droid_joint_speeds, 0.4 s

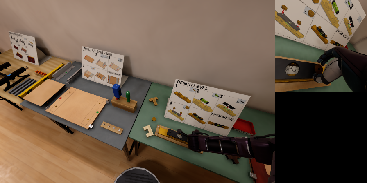R joints 57 53 -118 106 12 -72 137, 379 -285 891, 0 0 -100, 71 -70 0, 31, tips 13 18 104, 20 61 105, 6 62 105, -8 34 55, -18 33 50. Torso joints 869. Base. Camera 127 7 1585, 64 9 -77, 13 -99 0

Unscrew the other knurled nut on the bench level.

[0.01, -0.05, -0.07, -0.06, 0.00, 0.04, 0.06, 0.93, 0.002, 0.037, -0.015, -0.003, -0.009, -0.007, -0.003, -0.009, -0.008, 0.000, 0.000, -0.007, 0.001, 0.000, -0.003, 0.003, 0.000, 0.000, 0.000]
